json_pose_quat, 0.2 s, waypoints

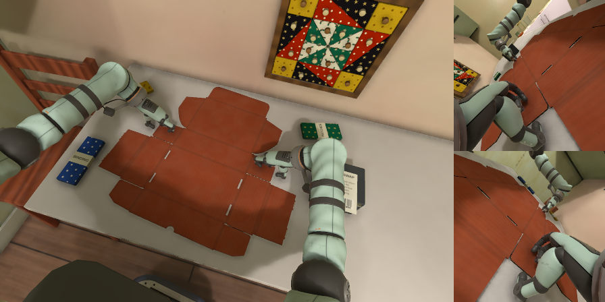R 578 -176 0, 1 10 -100, 8 99 10, 29, tips 13 11 90, 13 67 91, 5 37 62. L 577 180 0, 1 -10 -100, -9 99 -10, 29, tips 13 -11 90, 13 -68 91, 5 -37 62. Base. Camera 189 -165 659, 52 16 -84, 39 -92 6
{"right": {"position": [0.578, -0.176, 0.000], "rotation": [0.004, 0.040, 0.998, 0.048], "gripper": 0.029, "thumb": [0.013, 0.011, 0.090], "index": [0.013, 0.067, 0.091], "middle": [0.005, 0.037, 0.062]}, "left": {"position": [0.577, 0.180, 0.000], "rotation": [0.001, -0.047, 0.998, -0.049], "gripper": 0.029, "thumb": [0.013, -0.011, 0.090], "index": [0.013, -0.068, 0.091], "middle": [0.005, -0.037, 0.062]}, "base": [0.000, 0.000, 0.000]}

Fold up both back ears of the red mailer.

{"right": {"position": [0.579, -0.168, -0.001], "rotation": [0.003, 0.040, 0.998, 0.051], "thumb": [0.013, 0.011, 0.091], "index": [0.014, 0.068, 0.092], "middle": [0.005, 0.037, 0.061]}, "left": {"position": [0.577, 0.171, 0.000], "rotation": [0.001, -0.046, 0.998, -0.052], "index": [0.013, -0.067, 0.091]}}
